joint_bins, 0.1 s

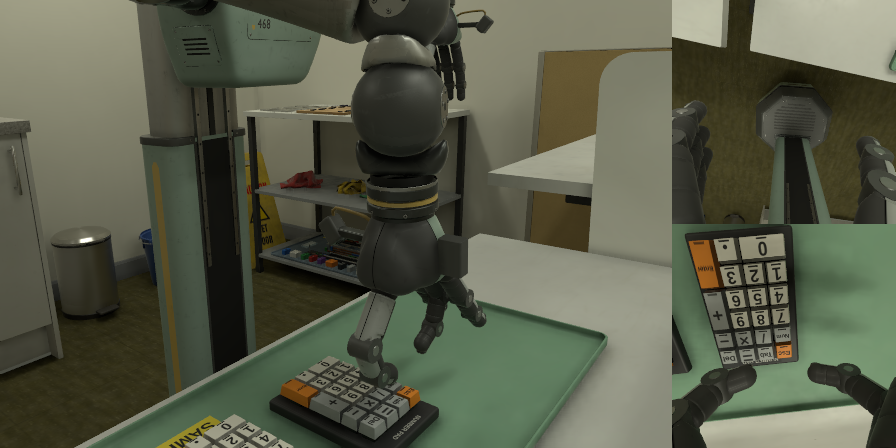R joints 85 49 -104 59 -71 9 19, 605 -455 62, 2 6 -100, 13 99 6, 41, tips 0 -32 132, 23 102 129, 0 27 131, -23 100 132. L joints 127 27 -110 128 -68 24 -81, 400 95 276, 0 0 -100, 0 -100 0, 126, tips 0 76 145, 23 -74 147, 0 -74 147, -23 -74 147. Torso joints 705. Base. Camera 799 -882 327, -51 81 -27, 85 53 -2

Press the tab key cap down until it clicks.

140 132 116 139 129 132 135 118 128 126 131 128 128 128 128 131 132 128 128 128 127 128 127 128 129 126 128 255 128 128 128 128 128 128 128 128 128 128 128 128 131 128 128 128
